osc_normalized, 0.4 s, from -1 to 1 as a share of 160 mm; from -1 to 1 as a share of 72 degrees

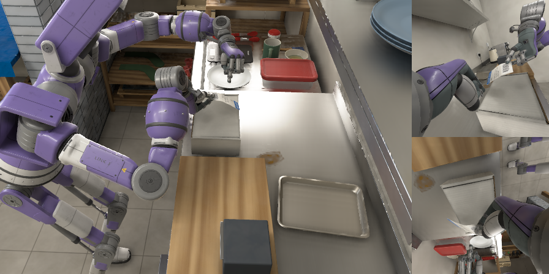R 498 94 164, 66 71 -26, -30 -7 -95, 0, tips 15 39 124, 17 50 125, 6 45 63, -10 43 56. L 563 235 146, -2 -59 -80, -48 71 -51, 0, tips 21 -44 80, 18 -48 125, 6 -44 75, -10 -41 66. Base. Camera 521 -869 885, -3 73 -68, 100 4 0

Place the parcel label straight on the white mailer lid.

[0.003, 0.006, -0.023, 0.043, 0.040, -0.021, 1.00, 0.000, 0.000, 0.000, 0.000, 0.000, 0.000, 0.000, 0.000, 0.000, 0.000, 0.000, 0.000, -0.001, -0.045, -0.010, 0.000, 0.000, 0.000, 1.00, 0.000, 0.000, 0.000, 0.000, 0.000, 0.000, 0.000, 0.000, 0.000, 0.000, 0.000, 0.000, 0.000, 0.000, 0.000]
